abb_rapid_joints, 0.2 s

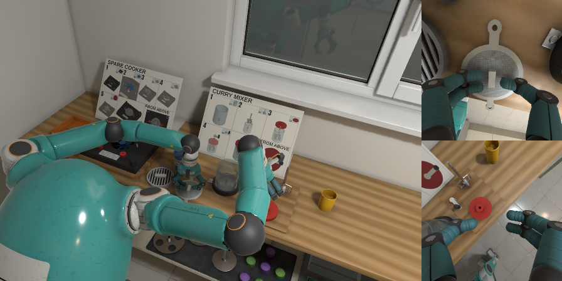R joints 99 138 -60 128 -86 76 -22, 381 -521 200, 33 -33 -88, -71 -70 0, 45, tips 0 -32 130, 12 31 131, -12 30 131. L joints 119 4 -73 66 -97 91 10, 433 -201 4, 0 1 -100, 23 -97 -1, 25, tips 0 22 129, 12 -21 131, -12 -20 131. Torso joints 336. Base. Camera -462 -585 1043, 74 25 -63, 36 -93 6
T_ROB_R: MoveAbsJ [98.7,137.6,-60.4,127.7,-86.3,76.5,-21.9], vmax, fine, tool0;
T_ROB_R: g_MoveTo 45.3;
T_ROB_R: Set_thumb [0.0,-31.9,129.5];
T_ROB_R: Set_index [11.5,30.6,130.8];
T_ROB_R: Set_middle [-11.5,30.5,131.2];
T_ROB_L: MoveAbsJ [118.7,4.2,-72.8,66.3,-97.1,91.0,10.2], vmax, fine, tool0;
T_ROB_L: g_MoveTo 25.1;
T_ROB_L: Set_thumb [0.0,21.8,129.4];
T_ROB_L: Set_index [11.5,-20.6,130.7];
T_ROB_L: Set_middle [-11.5,-20.3,130.5];
Set_torso [336.0];
Set_base [0.0,0.0,0.0];

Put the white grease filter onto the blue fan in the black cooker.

T_ROB_R: g_MoveTo 45.1;
T_ROB_R: Set_thumb [0.0,-31.9,129.8];
T_ROB_R: Set_index [11.5,30.1,130.7];
T_ROB_R: Set_middle [-11.5,30.5,131.1];
T_ROB_L: MoveAbsJ [118.1,4.1,-73.3,66.3,-97.5,90.4,10.2], vmax, fine, tool0;
T_ROB_L: g_MoveTo 25.5;
T_ROB_L: Set_thumb [0.0,22.0,129.6];
T_ROB_L: Set_index [11.5,-20.9,130.8];
T_ROB_L: Set_middle [-11.5,-20.6,130.6];
